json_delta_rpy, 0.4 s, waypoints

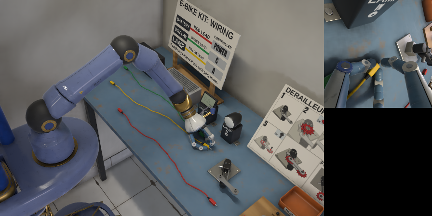R 588 -263 855, 14 -67 -73, -81 -51 30, 12, tips 0 -13 143, 13 7 144, -12 9 143. Base. Camera -111 -826 1882, 46 57 -68, 79 -62 1

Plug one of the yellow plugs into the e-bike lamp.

{"arm": {"position": {"x": -1.4, "y": -0.1, "z": -9.2}, "rotation": {"roll": 0.1, "pitch": 0.3, "yaw": 0.0}, "grip": 0.00, "thumb": {"thumb_x": 0.0, "thumb_y": 10.2, "thumb_z": -4.8}, "index": {"index_x": -15.0, "index_y": -8.9, "index_z": -8.3}, "middle": {"middle_x": 14.5, "middle_y": -10.9, "middle_z": -8.9}}, "base": {"forward": 0.0, "left": -0.2, "turn_left": 0.0}}
